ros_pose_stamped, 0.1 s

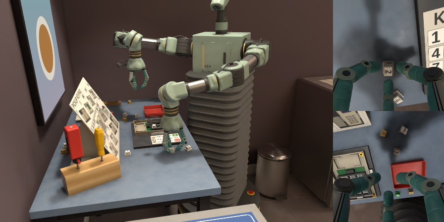R 378 -326 1048, 0 0 -100, -100 0 0, 31, tips 0 -23 147, 20 12 147, -20 12 146. L 619 10 883, 0 0 -100, -57 -82 0, 31, tips 0 23 147, 20 -12 147, -20 -12 147. Base. Camera 1542 537 1446, -80 -48 -35, -50 87 -4
right_pose: {position: {x: 0.3775, y: -0.3260, z: 1.0482}, orientation: {x: -0.705, y: 0.709, z: 0.000, w: 0.001}}
right_gripper: {position: 0.0307}
right_thumb: {thumb_x: 0.0000, thumb_y: -0.0234, thumb_z: 0.1470}
right_index: {index_x: 0.0200, index_y: 0.0117, index_z: 0.1467}
right_middle: {middle_x: -0.0204, middle_y: 0.0116, middle_z: 0.1464}
left_pose: {position: {x: 0.6187, y: 0.0097, z: 0.8831}, orientation: {x: -0.955, y: 0.297, z: 0.002, w: 0.001}}
left_gripper: {position: 0.0308}
left_thumb: {thumb_x: 0.0000, thumb_y: 0.0235, thumb_z: 0.1469}
left_index: {index_x: 0.0203, index_y: -0.0117, index_z: 0.1468}
left_middle: {middle_x: -0.0201, middle_y: -0.0117, middle_z: 0.1467}
base: {forward: 0.0000, left: 0.0000, turn_left: 0.000}

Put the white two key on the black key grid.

right_pose: {position: {x: 0.3772, y: -0.3261, z: 1.0483}, orientation: {x: -0.705, y: 0.709, z: 0.000, w: 0.000}}
right_gripper: {position: 0.0312}
right_thumb: {thumb_x: 0.0000, thumb_y: -0.0237, thumb_z: 0.1471}
right_index: {index_x: 0.0202, index_y: 0.0120, index_z: 0.1468}
right_middle: {middle_x: -0.0207, middle_y: 0.0117, middle_z: 0.1465}
left_pose: {position: {x: 0.6187, y: 0.0094, z: 0.8805}, orientation: {x: -0.955, y: 0.297, z: 0.000, w: 0.001}}
left_gripper: {position: 0.0310}
left_thumb: {thumb_x: 0.0000, thumb_y: 0.0230, thumb_z: 0.1469}
left_index: {index_x: 0.0199, index_y: -0.0121, index_z: 0.1467}
left_middle: {middle_x: -0.0204, middle_y: -0.0113, middle_z: 0.1470}
base: {forward: 0.0000, left: -0.0001, turn_left: 0.000}
